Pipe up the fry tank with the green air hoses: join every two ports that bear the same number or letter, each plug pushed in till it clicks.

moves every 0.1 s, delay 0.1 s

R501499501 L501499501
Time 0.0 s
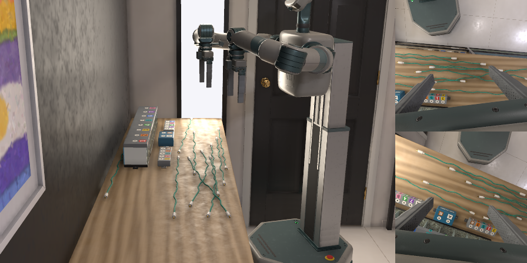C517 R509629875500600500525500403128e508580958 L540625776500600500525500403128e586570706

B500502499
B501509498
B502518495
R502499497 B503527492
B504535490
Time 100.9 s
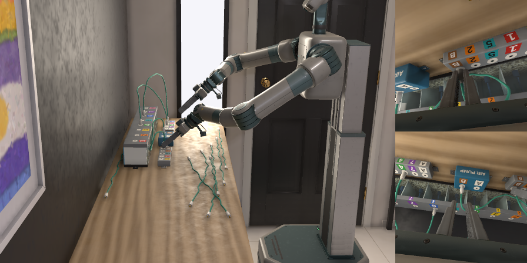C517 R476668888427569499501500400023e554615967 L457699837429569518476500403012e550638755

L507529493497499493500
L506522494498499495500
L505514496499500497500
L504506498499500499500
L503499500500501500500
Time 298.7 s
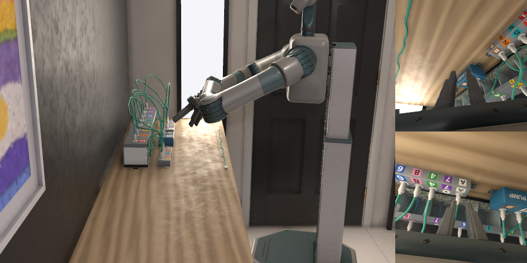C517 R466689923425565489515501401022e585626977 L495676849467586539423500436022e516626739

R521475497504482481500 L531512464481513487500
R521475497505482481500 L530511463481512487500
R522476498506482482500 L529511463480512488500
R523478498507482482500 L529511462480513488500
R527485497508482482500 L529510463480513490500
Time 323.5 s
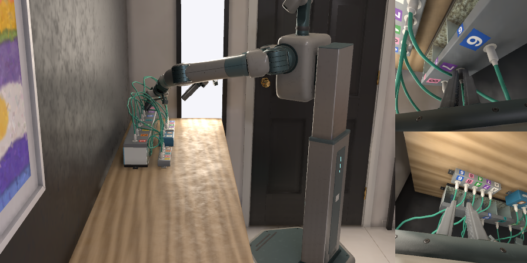C517 R477668963431570481527500404023e606604991 L425678936453570554425500434010e483606822

hold
hold
L501498500501501500512
hold
L501499499500500500500
hold
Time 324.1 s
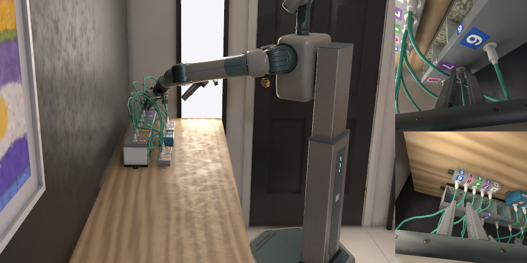C517 R477668963431570481527500404023e606603991 L424677936453570554424500435022e483605822

L502498498
L503496497
L506492493
L510487489
L517484487
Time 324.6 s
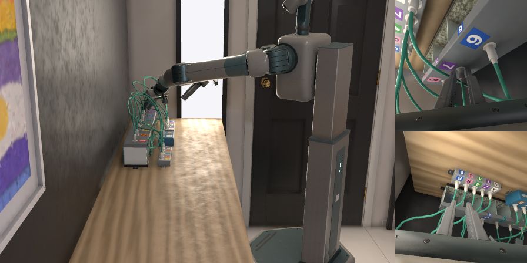C517 R477668963431570481527500404023e606603991 L425677936453570554424500434022e483605821

L527482489
L539483492e496493485
L550485496e497494490
L557487498
L561488499
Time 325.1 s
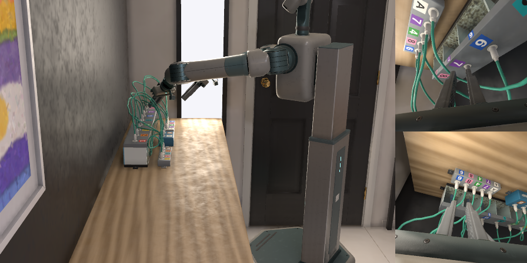C517 R477668963431570481527500404023e606604991 L434671932453570554425500434022e481602814

L562488499
L563488499
L562489499e502502509
L560489500e502499511
L552490500e502499512
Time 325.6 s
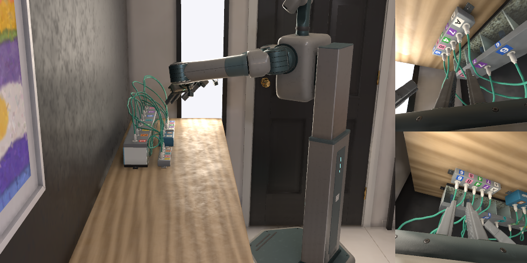C517 R477668963431570481527500404023e606604991 L461666932453570554425500434022e481603813

L540492500e502500511
L527495499
hold
hold
hold
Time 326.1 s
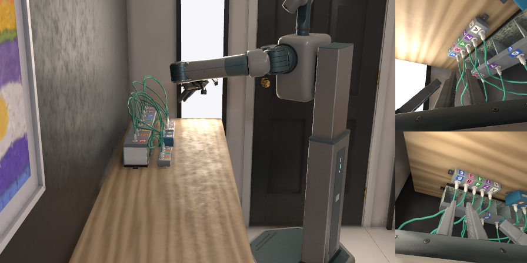C517 R477668963431570481527500404023e606604991 L476663932453570554425500434022e482602816

hold
R507497499500500500540 L507498499500500500540
R514495499500500500540 L516498499500500500540
R528492499500500500540 L531497500500500500540
R539489499500500500540e532491514 L543497500500500500540e505506518
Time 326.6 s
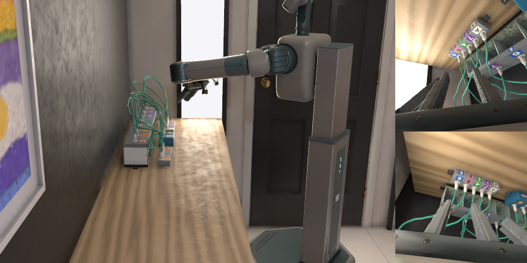C517 R479668963431570481527500404062e608603992 L478663932453570554425500434062e482602817

R548486499500500500540 L552496500500500500540e506506521
R549485499500500500540 L554496499500500500526e508506525
R541487499500500500540 L546497499e507505522
R530491498500499500540 L534498499e506504518
R517495498500499500526 L519499499
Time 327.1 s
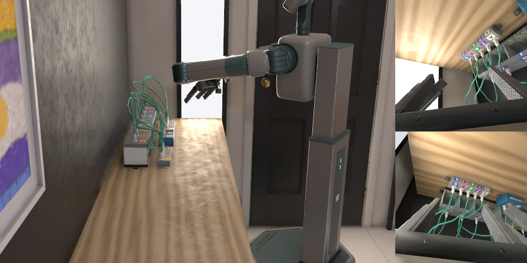C517 R494664963431570481527500404099e623599998 L495662933453570554425500434128e484605825

L509500499
hold
hold
hold
hold
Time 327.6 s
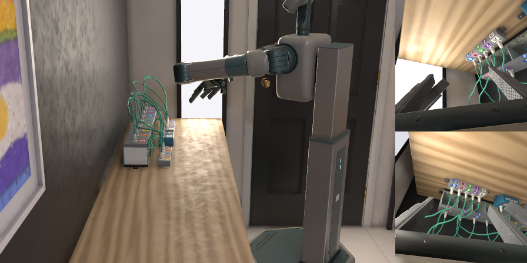C517 R500662963431570481527500404128e627599999 L502662933453570554425500434128e485605828

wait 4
R500499497 L500499498
R499499497
hold
L500499498
hold
hold
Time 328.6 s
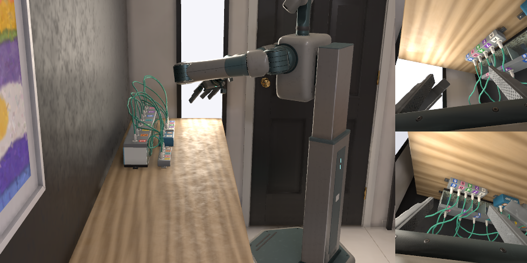C517 R499662963431570481527500404128e626599999 L502662933453570554425500434128e485605828

hold
hold
hold
hold
hold
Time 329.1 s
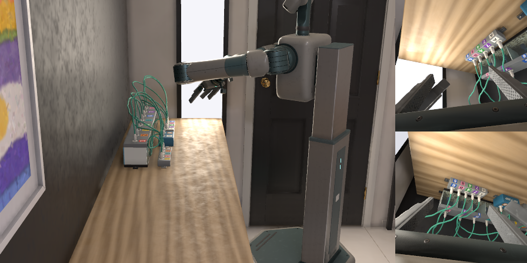C517 R499662963431570481527500404128e626599999 L502662933453570554425500434128e485605827

hold
hold
hold
hold
hold
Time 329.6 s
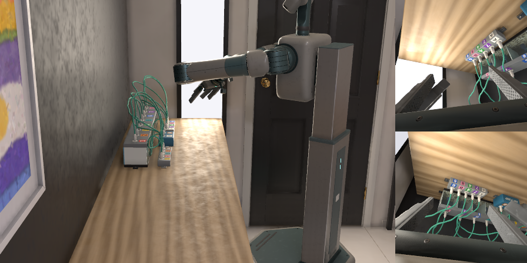C517 R499662963431570481527500404128e626599999 L502662933453570554425500434128e485605827

done
